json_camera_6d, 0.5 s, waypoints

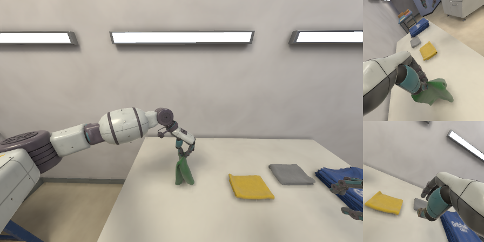R 556 272 414, -6 56 83, 17 -81 56, 37, tips 21 30 153, 30 87 155, 6 87 155. L 19 183 676, -4 86 50, -100 -3 -2, 0, tips 21 -44 154, 29 -64 154, 10 -64 156. Base. Head 0 30. Camera 1525, 0 -87 -50
{"right": {"position": [0.556, 0.272, 0.414], "rotation": [-0.984, -0.172, 0.050, 0.170, -0.812, 0.558], "gripper": 0.037, "thumb": [0.021, 0.030, 0.153], "index": [0.030, 0.087, 0.155], "middle": [0.006, 0.087, 0.155]}, "left": {"position": [0.019, 0.183, 0.676], "rotation": [0.006, 0.505, -0.863, -0.999, -0.029, -0.024], "gripper": 0.000, "thumb": [0.021, -0.044, 0.154], "index": [0.029, -0.064, 0.154], "middle": [0.010, -0.064, 0.156]}, "base": [0.000, 0.000, 0.000], "head": [0.001, 0.522]}

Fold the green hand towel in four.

{"right": {"position": [0.555, 0.272, 0.414], "rotation": [-0.984, -0.172, 0.050, 0.170, -0.812, 0.558], "gripper": 0.037, "thumb": [0.022, 0.030, 0.153], "index": [0.030, 0.086, 0.155], "middle": [0.006, 0.087, 0.155]}, "left": {"position": [0.009, 0.232, 0.683], "rotation": [-0.015, 0.503, -0.864, -0.999, -0.049, -0.011], "gripper": 0.000, "thumb": [0.026, -0.082, 0.137], "index": [0.029, -0.041, 0.143], "middle": [0.007, -0.049, 0.148]}, "base": [0.000, 0.000, 0.000], "head": [0.001, 0.524]}
